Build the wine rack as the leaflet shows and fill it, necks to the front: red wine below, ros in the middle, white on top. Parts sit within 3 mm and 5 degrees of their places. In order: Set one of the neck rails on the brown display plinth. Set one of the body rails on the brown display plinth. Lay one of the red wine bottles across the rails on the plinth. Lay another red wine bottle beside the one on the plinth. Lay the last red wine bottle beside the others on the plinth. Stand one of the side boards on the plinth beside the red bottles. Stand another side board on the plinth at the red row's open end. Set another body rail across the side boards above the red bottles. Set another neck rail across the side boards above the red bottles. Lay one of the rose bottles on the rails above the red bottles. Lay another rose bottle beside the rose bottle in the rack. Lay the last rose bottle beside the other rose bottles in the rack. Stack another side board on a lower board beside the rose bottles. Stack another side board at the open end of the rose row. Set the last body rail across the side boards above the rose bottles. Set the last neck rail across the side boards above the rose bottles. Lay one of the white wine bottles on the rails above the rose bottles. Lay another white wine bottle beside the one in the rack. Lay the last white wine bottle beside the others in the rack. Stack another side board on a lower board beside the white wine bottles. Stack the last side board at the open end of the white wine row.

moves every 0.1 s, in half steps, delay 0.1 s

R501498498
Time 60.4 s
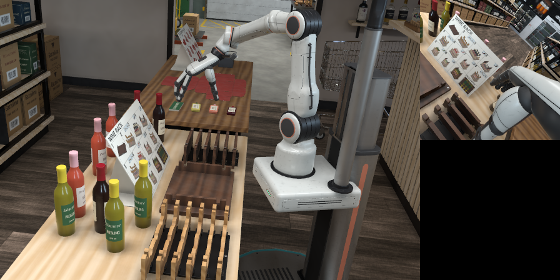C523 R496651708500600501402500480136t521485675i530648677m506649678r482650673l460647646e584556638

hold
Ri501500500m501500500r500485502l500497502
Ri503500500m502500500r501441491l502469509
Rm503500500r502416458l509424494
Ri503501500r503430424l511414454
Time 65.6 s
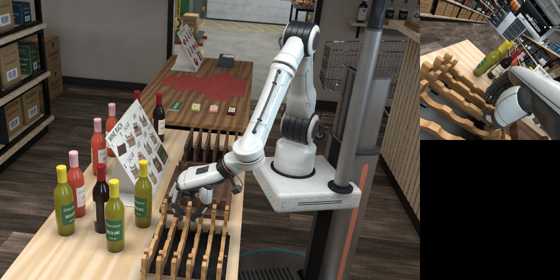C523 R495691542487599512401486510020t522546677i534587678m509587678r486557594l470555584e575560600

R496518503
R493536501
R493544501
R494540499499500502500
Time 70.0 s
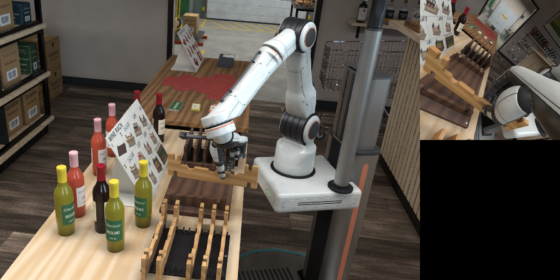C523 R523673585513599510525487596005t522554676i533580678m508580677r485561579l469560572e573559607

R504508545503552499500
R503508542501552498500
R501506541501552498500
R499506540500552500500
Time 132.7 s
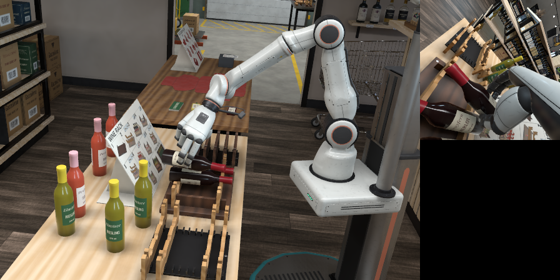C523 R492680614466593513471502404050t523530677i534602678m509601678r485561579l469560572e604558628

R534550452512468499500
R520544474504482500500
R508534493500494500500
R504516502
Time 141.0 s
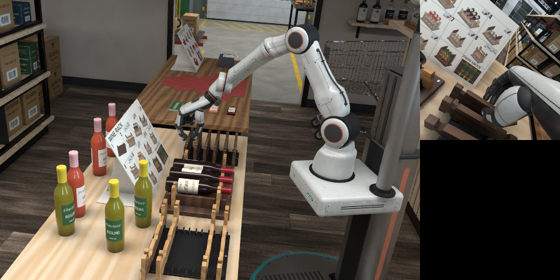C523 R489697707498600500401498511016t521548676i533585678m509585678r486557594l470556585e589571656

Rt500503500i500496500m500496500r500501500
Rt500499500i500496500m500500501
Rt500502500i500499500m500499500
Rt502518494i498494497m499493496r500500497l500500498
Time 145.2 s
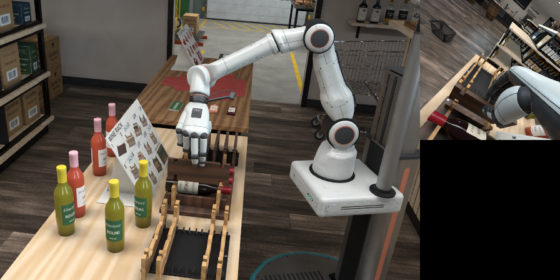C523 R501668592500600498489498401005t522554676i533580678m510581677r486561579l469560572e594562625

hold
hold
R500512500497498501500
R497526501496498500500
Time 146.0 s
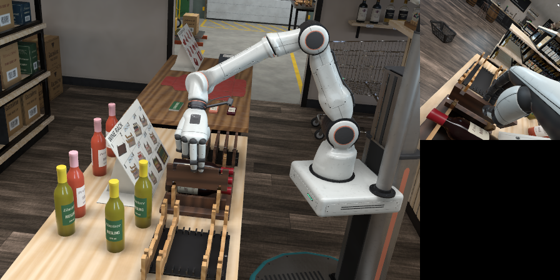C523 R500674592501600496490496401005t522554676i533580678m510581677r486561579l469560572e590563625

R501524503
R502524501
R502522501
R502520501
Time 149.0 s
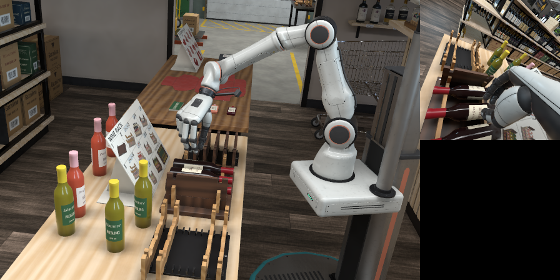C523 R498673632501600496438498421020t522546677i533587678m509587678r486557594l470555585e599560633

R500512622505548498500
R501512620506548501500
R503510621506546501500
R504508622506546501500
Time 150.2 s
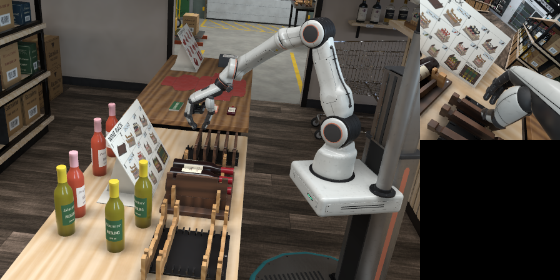C523 R500682705498600498400499509020t522546677i533587678m509587678r486557594l470555585e600563649

R500520500
hold
hold
hold
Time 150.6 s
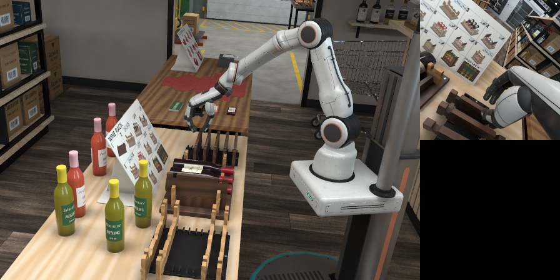C523 R500686706498600500401498510020t522546677i533587678m509587678r486557594l470555585e598564651

hold
hold
R500498496
hold
hold
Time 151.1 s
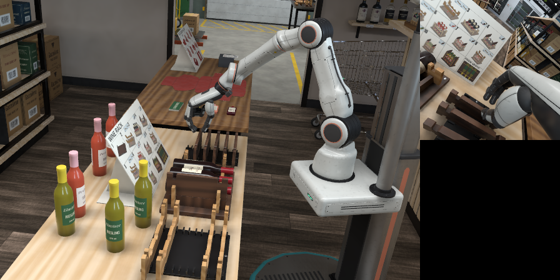C523 R499686706498600500401498510020t522546677i533587678m509587678r486557594l470555585e598564650

hold
R501512498
R502524496
R504528497
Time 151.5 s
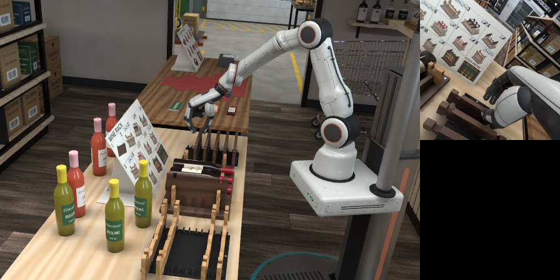C523 R499688706498600500401498510020t522546677i533587678m509587678r486557594l470555585e598564651

R503522499
R503522499
R502522496499502502500t500501500i500499500m500499500
R501518498t500504499r500500499l500500499
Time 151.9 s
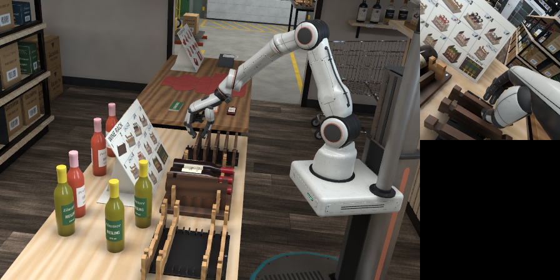C523 R500693706498600500401498510020t522546677i533587678m509587678r486557594l470555585e596566653

R501514498t500502500m500498500r500499500l501500500
R501508498t500504500i500496500m500495500r499500500l501500500
Rr500500501
Rt500504500i500496500m500495500
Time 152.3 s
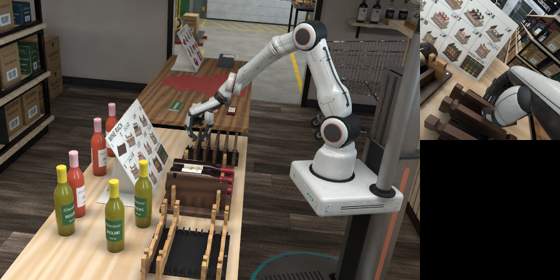C523 R500696705498600500401498511013t522549676i533584678m509583678r486557594l470555585e594567654

Rt500504500i500496500m500499500
Rt500499500i500496500
Rt500502499i500499500m500498499
Rt501517494i499493497m499491496r500501497l500500498
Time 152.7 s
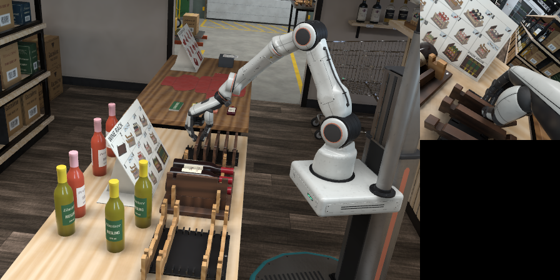C523 R500696705498600500401498511010t522550677i534581678m509582678r486557594l470555585e595567654

Rt503533487i497487494m498484493r500500496l500500496
Rt505541481i496482492m498481490r500500496l501500496
R503496499t505540482m499481490r500500496l501501496
R503480499r500500496l501501496
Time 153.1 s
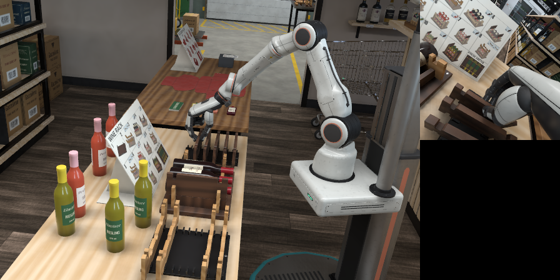C523 R500696705498600500401498511006t521553676i533580677m508580677r486557590l470555581e594567654

R503462499t505538483r500500496
R502450501i497482492r500501496l500501497
R500446500r500501496l500501497
R497442496501502498500
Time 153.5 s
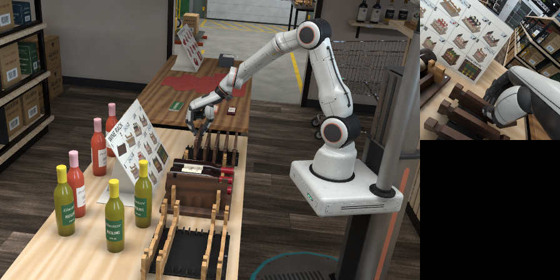C523 R500688706497600500401497511005t522553676i533580677m510580677r486557585l470557577e597565651

R492440494501504498500m497481490r499501496l500501497
R484440487499510497500
R477446484499516497500
R476452481501518498500r500502499l500501499
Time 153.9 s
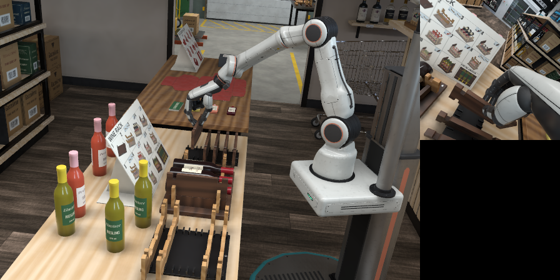C523 R497676704499600500401499517005t522553676i533580677m509580677r486558581l469558573e601562647

R479458480500518500500
R485462481500520500500
R492468480500522500500r499502499
R499472479502520501500
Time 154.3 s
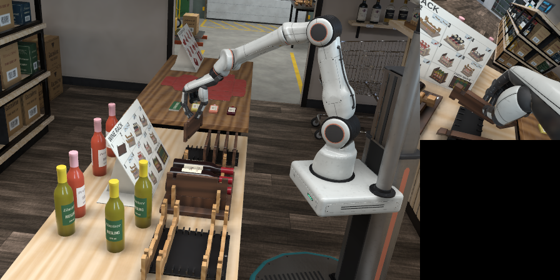C523 R493667700499600500405499531005t521553676i533580677m509580677r486560580l469559573e603560641

R503476481503520499500
R507478481501520498500
R509482478500520500500
R512484477500522500500
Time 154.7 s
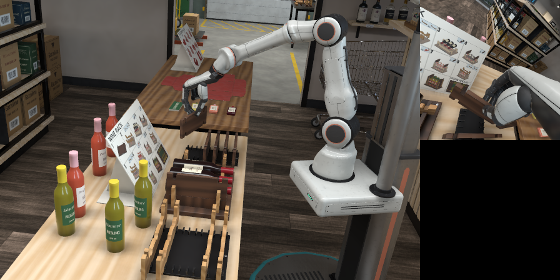C523 R493663696499600501411499546005t521553676i533580677m509580677r485561580l469559572e607558636

R510484476500522500500
R511484474499522497500
R512484472499524497500
R513486471499526497500
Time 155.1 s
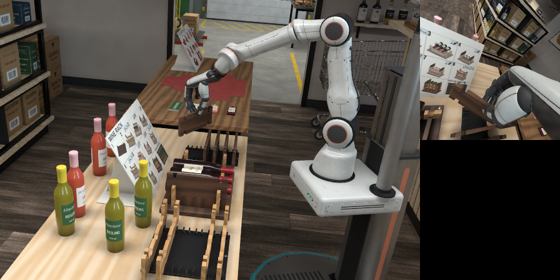C523 R496659690499600500420499561005t521553676i533580677m509580677r485561580l469559572e612557632

R512486468499530497500
R512490464499534497500
R514494460501536498500
R517498455501540498500
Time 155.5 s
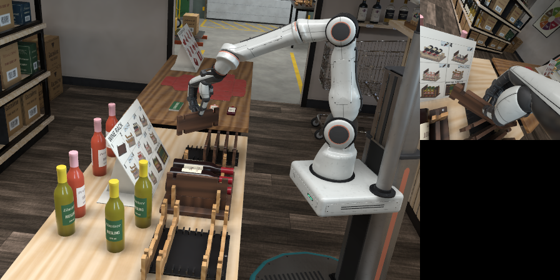C523 R498657683499600500437500578005t521553676i533580677m509580677r485561580l469559572e615556629

R521504448501544498500
R524510440501550498500
R525514439501552498500
R523518438499552497500
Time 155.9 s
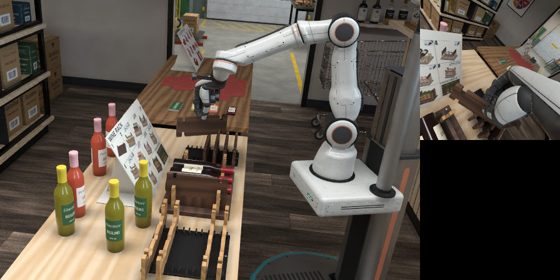C523 R503658671498600502468498595005t521553676i533580677m509580677r485561580l469559572e615556626

R522520440497550496500
R521524446497544496500
R519528456500536496500
R512532472498522495500
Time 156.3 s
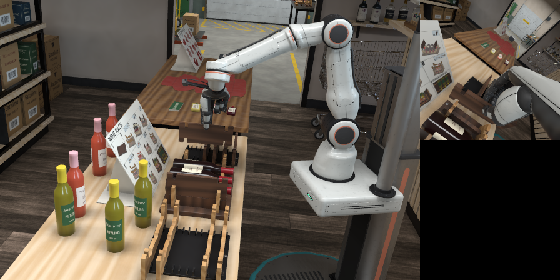C523 R507662659498600503504497600005t521553676i533580677m509580677r485561580l469559572e608557624

R506534489
R503522499496502498500
hold
hold
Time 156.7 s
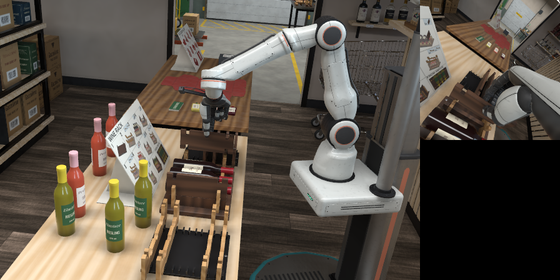C523 R508668657500600502510498599005t521553676i533580677m509580677r485561580l469559572e602559623

R503498499
hold
hold
R504498502
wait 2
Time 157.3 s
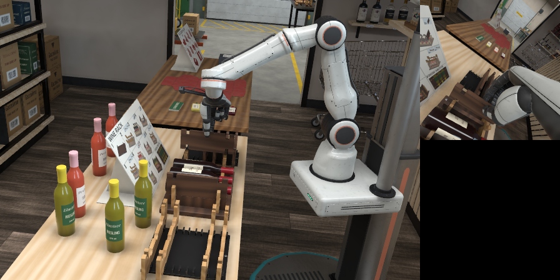C523 R508668657500600502510498599005t521553676i533580677m509580677r485561580l469559572e603559623

hold
R496512498500498500500
R492526498500496500500
R496530500
R500526500
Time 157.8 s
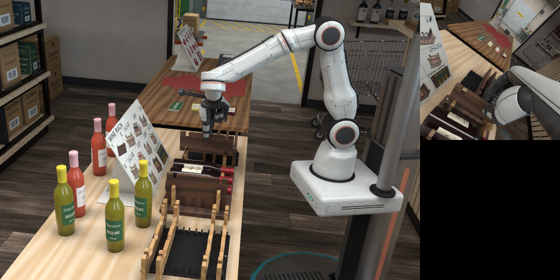C523 R507671657500600502509498600005t521553676i533580677m509580677r485561580l469559572e601559623

R503524499
R503524499
R502524501
R502524501
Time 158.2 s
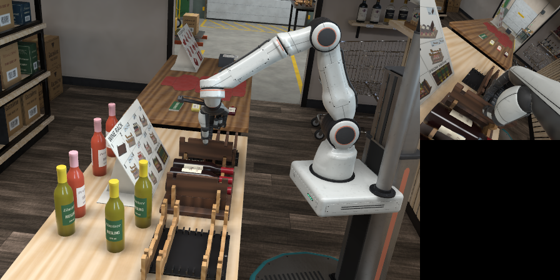C523 R507677656500600502509498600005t521553676i533580677m509580677r485561580l469559572e598560623

R502522501
R502520501
R502512501
hold
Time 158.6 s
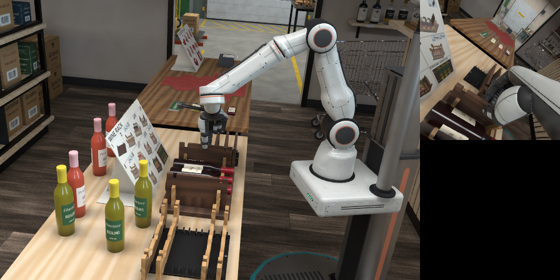C523 R507683657500600502509498600005t521553676i533580677m509580677r485561580l469559572e595561623

hold
Rt502520493i498490496m499490495
Rt501500500i500499500m500499500
Rt500499500i500501500m500501500
Rt500499500i500502500m500502500
Rt500499500i500502500m500502500
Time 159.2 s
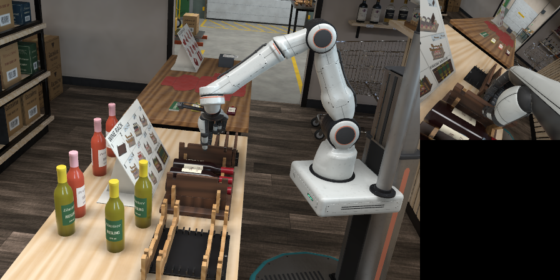C523 R507683657500600502509498600009t521551676i533581678m509581678r485561580l469559572e595561623

Rt500498500i500503500m500503500
Rt500494500i500506500m500506500r500497504l501498503
Rm500505500r501496505l501497505
Ri500503500r500497510l501497508
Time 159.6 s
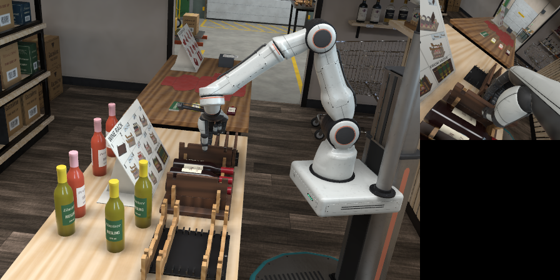C523 R507683657500600502509498600015t521548676i533585677m509585678r485560580l469559573e595561623

Rr500499507l500499505
R502490501r500499505l501500503
R502472501r500500503l501500502
R502458496500498500500i500502500r500500504l501499504
